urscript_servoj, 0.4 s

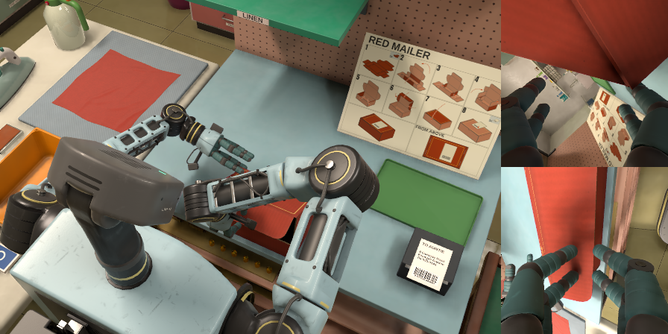R joints 109 3 -117 118 67 -72 -58, 384 28 975, 48 -1 -88, -88 1 -48, 17, tips 19 -16 131, 19 18 132, -19 17 132, -19 -15 131. L joints 45 30 -49 54 -55 71 46, 558 92 940, 2 -95 -32, 62 27 -74, 93, tips 18 56 131, 19 -54 131, -19 -54 131, -19 54 131. Torso joints 761. Base. Camera -164 -336 2011, 53 30 -79, 46 -89 -3
servoj([1.8949, 0.0574, -2.0480, 2.0666, 1.1703, -1.2510, -1.0159]) # right
rq_move(216) # right
set_thumb([0.019, -0.016, 0.131]) # right
set_index([0.019, 0.018, 0.132]) # right
set_middle([-0.019, 0.017, 0.132]) # right
set_ring([-0.019, -0.015, 0.131]) # right
servoj([0.7916, 0.5163, -0.8573, 0.9499, -0.9627, 1.2461, 0.7991]) # left
rq_move(42) # left
set_thumb([0.018, 0.056, 0.131]) # left
set_index([0.019, -0.054, 0.131]) # left
set_middle([-0.019, -0.054, 0.131]) # left
set_ring([-0.019, 0.054, 0.131]) # left
set_torso([0.761])
set_base([0.000, 0.000, 0.0000])

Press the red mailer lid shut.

servoj([1.8418, -0.1674, -2.2205, 2.0808, 0.8267, -1.4604, -0.6509]) # right
rq_move(222) # right
set_index([0.019, 0.015, 0.131]) # right
set_middle([-0.019, 0.014, 0.130]) # right
set_ring([-0.019, -0.017, 0.132]) # right
servoj([0.7897, 0.5153, -0.8565, 0.9471, -0.9601, 1.2471, 0.8000]) # left
rq_move(50) # left
set_thumb([0.019, 0.052, 0.132]) # left
set_base([0.000, 0.000, -0.0001])
